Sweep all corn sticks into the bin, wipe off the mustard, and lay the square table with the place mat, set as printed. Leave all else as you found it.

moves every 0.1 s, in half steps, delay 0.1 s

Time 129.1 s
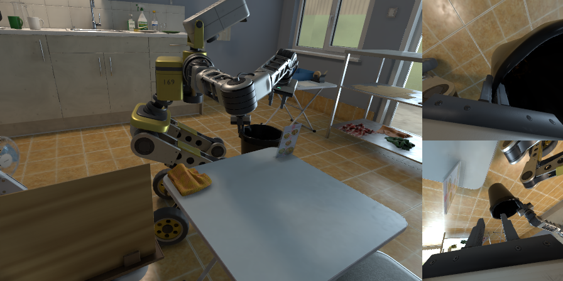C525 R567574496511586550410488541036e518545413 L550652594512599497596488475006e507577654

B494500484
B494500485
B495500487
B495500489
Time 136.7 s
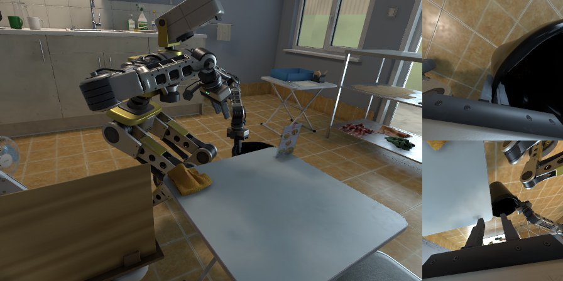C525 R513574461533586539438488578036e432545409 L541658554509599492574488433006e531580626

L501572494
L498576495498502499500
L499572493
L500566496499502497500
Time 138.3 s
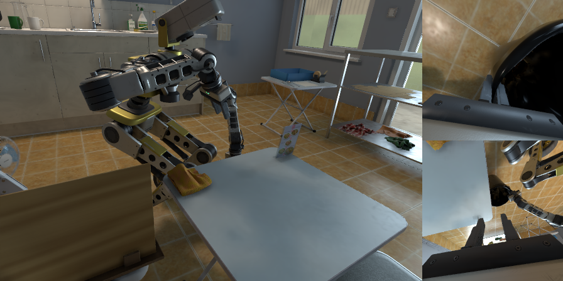C525 R513574461533586539438488578036e432545409 L541693552509599491571488431006e526595614

L500506500
hold
hold
hold
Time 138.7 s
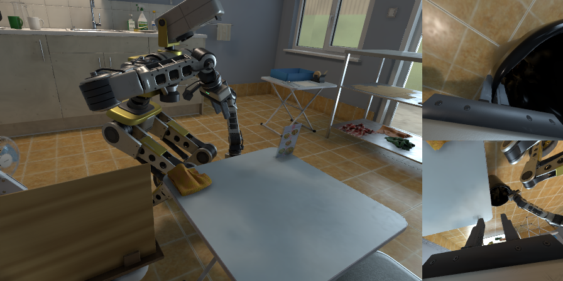C525 R513574461533586539438488578036e432545409 L541694552509599491571487431006e526596613

hold
hold
L500498500498500499500
hold
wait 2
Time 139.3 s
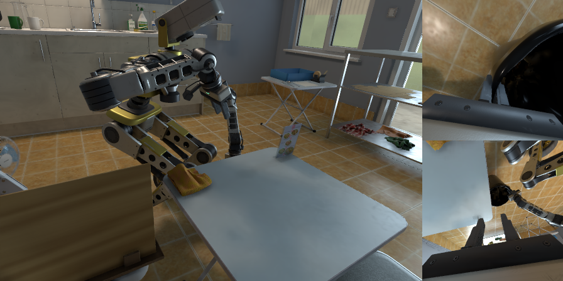C525 R513574461533586539438488578036e432545409 L541694552509599491571487431006e526596614

R487500490499500502500 L501498498498500499510
R471498477496502503503 L501500498500500500530
R449498460495502504500
R429498442493502508506 L499500502
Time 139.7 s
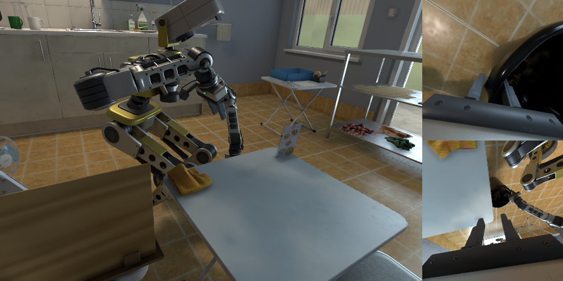C525 R508573458532587537439489579039e428544409 L541694552509599491571487431036e526596613

R416496428491502509500 L498488503
R411496421491504509503 L497472505
R411496418490504510500 L497442505
R412496416490502510500 L495420509502498501500
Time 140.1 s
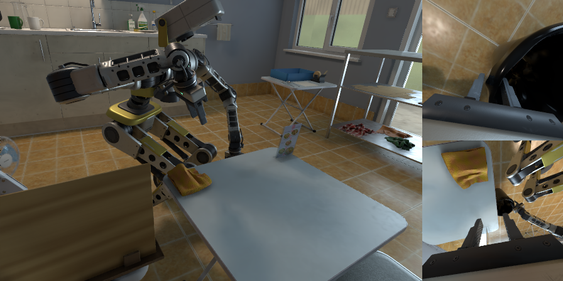C525 R490573442527591531442490581045e409543415 L541689552509599491571487431036e526594615

R415496414490502510500e438502537 L494422515501492503500
R417496410490504510505 L496432523501482503500
R421496408490504510500 L501434539501464503500
R422498406489502512500 L505432553503448504500
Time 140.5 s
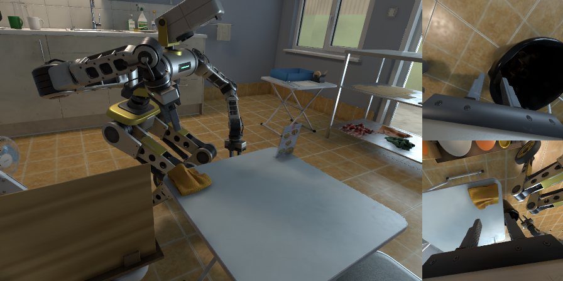C525 R474572425522594525444492582050e394542423 L540675555509599492576488436036e528587624

R426498404489502512500 L504430562503440504500
R426496402488504509500e484482516 L504430562503438504500
R429496401488504509500e490466513 L504430562502438505500
R433496399489502512500e497452510 L504430562500438504500
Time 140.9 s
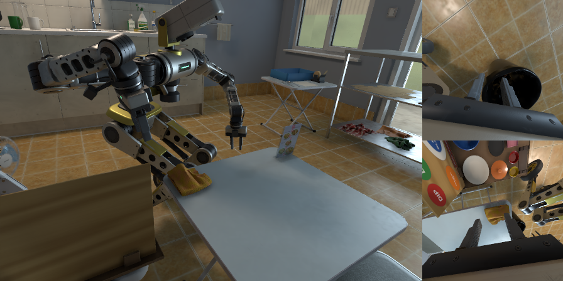C525 R456571402515598516446495584050e389540428 L541657569509600498597491478036e524578635

R435496395489502512500e511460497 L504428562500438504500
R438496394488502509500e516468493 L504428562500438504500
R441498392488502509500e526480482 L505430560500438504500
R444500391488502509500 L505430560500438504500
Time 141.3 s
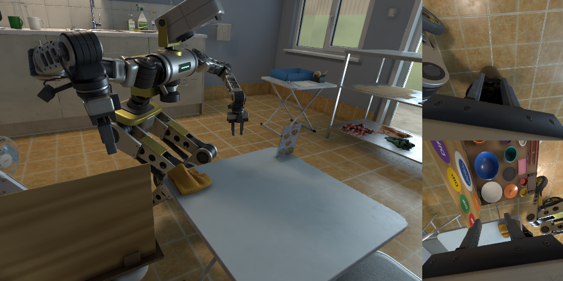C525 R442570380508599508448497585050e390532429 L542641583506600501597494524036e519565646

R449502394490502510500 L505428560500438504500
R456504402490502510500 L504428562498438503500
R469506428492502507500 L504430562498438503500
R482506454495502504500 L505430560498440503500
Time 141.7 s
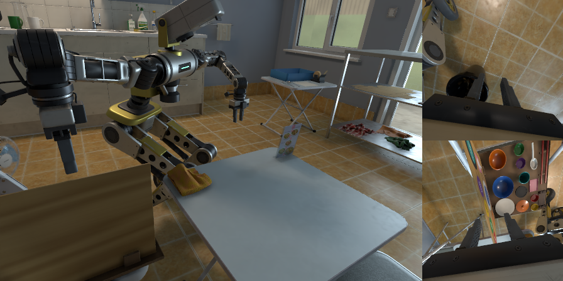C525 R431570359502600502449499586050e399532422 L543626596502600502575497566036e510550654

R493504476496500503500 L506432556496442503500
L504438550497446501500
L502454538499460502500
L502472524499476502500
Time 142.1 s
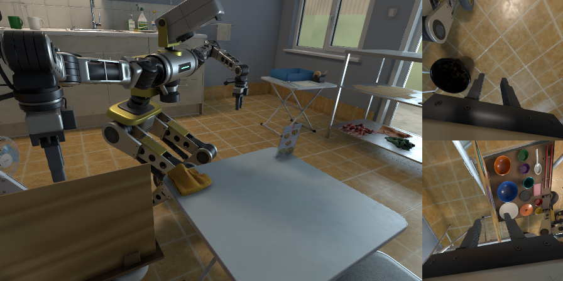C525 R429570355500600500449500586050e402534419 L543612608501600500542499591036e498536659

L502488513
L501496503500498500500
hold
hold
L500502500
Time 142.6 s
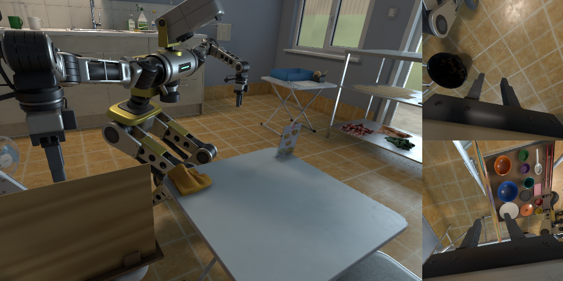C525 R429570355500600500449500586050e402534419 L544609610500600500535500594036e495533659

hold
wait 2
R498512503
R494526506
R494546506500502500500
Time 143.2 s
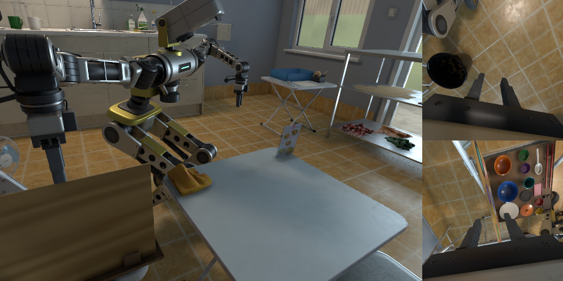C525 R429572355500600500449500586050e402533420 L544609610500600500535500594036e495533659

R495560504
R496552503
R499534502
R500516500
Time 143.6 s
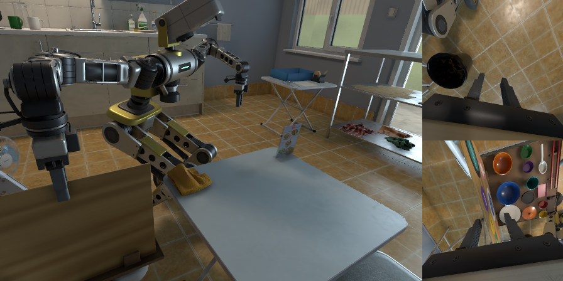C525 R428583356500600500450500587050e398534422 L544609610500600500535500594036e495533659

R500506500
hold
R500500500500500500460
R500498500500500500460
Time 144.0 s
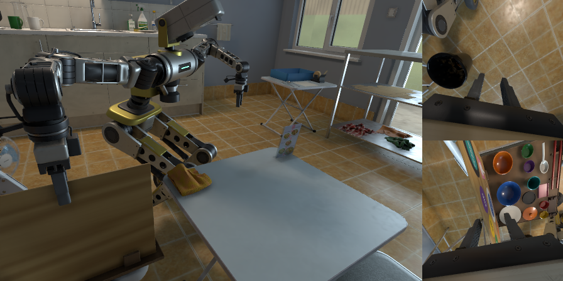C525 R428585356500600500450500587050e398534422 L544609610500600500535500594036e495533659

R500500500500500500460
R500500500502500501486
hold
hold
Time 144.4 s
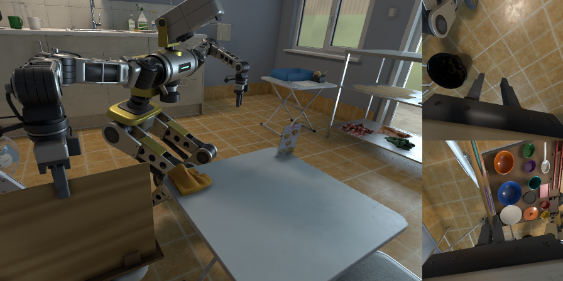C525 R429584356501600499450501587004e398534422 L544609610500600500535500594036e495533659

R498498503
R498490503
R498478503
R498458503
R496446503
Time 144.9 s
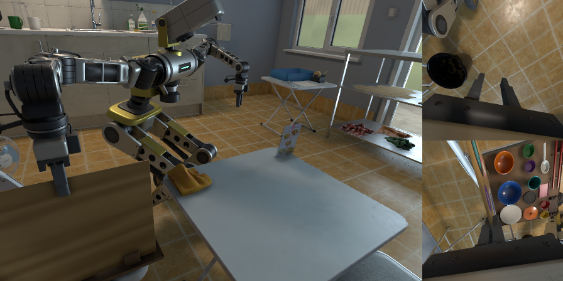C525 R429582356501600499450501586004e398534422 L544609610500600500535500594036e495533659

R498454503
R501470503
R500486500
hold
